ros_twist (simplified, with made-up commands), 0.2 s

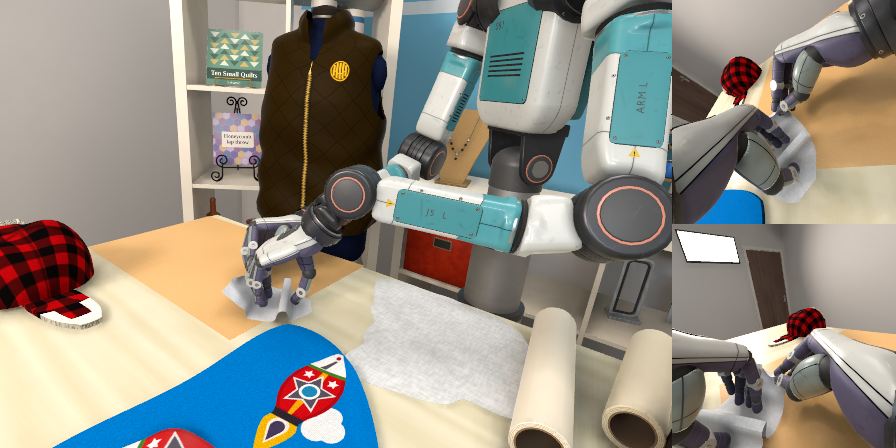R 515 103 819, 31 76 -57, 94 -16 29, 0, tips 14 46 121, 21 53 121, 3 49 124, -13 48 120, -28 50 106. L 468 152 794, 1 -2 -100, -95 33 -2, 34, tips 16 -26 121, 21 -73 123, 4 -75 122, -13 -69 119, -28 -71 107. Camera 481 741 1122, -15 -93 -32, -99 14 6

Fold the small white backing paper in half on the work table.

right_twist: {linear: {x: 0.000, y: 0.000, z: 0.000}, angular: {x: 0.00, y: 0.00, z: 0.00}}
right_gripper: {position: 0.000}
right_thumb: {thumb_x: 0.000, thumb_y: 0.000, thumb_z: 0.000}
right_index: {index_x: 0.000, index_y: 0.000, index_z: 0.000}
right_middle: {middle_x: 0.000, middle_y: 0.000, middle_z: 0.000}
right_ring: {ring_x: 0.000, ring_y: 0.000, ring_z: 0.000}
right_little: {little_x: 0.000, little_y: 0.000, little_z: 0.000}
left_twist: {linear: {x: 0.000, y: 0.000, z: 0.000}, angular: {x: 0.00, y: 0.00, z: 0.00}}
left_gripper: {position: 0.036}
left_thumb: {thumb_x: 0.000, thumb_y: 0.000, thumb_z: 0.000}
left_index: {index_x: 0.000, index_y: 0.000, index_z: 0.000}
left_middle: {middle_x: 0.000, middle_y: 0.000, middle_z: 0.000}
left_ring: {ring_x: 0.000, ring_y: 0.000, ring_z: 0.000}
left_little: {little_x: 0.000, little_y: 0.000, little_z: 0.000}
